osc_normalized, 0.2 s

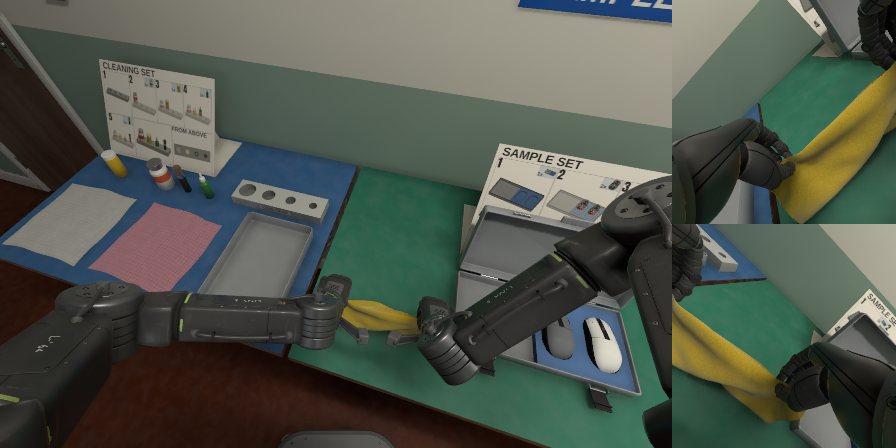R 364 -180 85, 4 0 -100, 96 -28 4, 0, tips 14 41 101, 18 53 104, 3 55 104, -11 52 102, -23 54 92. L 414 -13 80, 9 -3 -100, -96 28 -9, 0, tips 15 -38 102, 18 -50 104, 3 -44 105, -11 -43 102, -23 -44 92. Base. Head 0 52. Camera 130 0 728, 61 0 -79, 0 -100 0

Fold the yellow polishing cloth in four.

[-0.132, 0.039, -0.161, 0.129, 0.131, 0.007, 0.99, 0.000, 0.000, 0.000, 0.000, 0.000, 0.000, 0.000, 0.000, 0.000, 0.000, 0.000, 0.000, 0.000, 0.000, 0.000, -0.118, 0.039, -0.160, -0.007, -0.038, -0.001, 1.00, 0.000, 0.000, 0.000, 0.000, 0.000, 0.000, 0.000, 0.000, 0.000, 0.000, 0.000, 0.000, 0.000, 0.000, 0.000, 0.000, 0.000, 0.000, 0.000, 0.000]
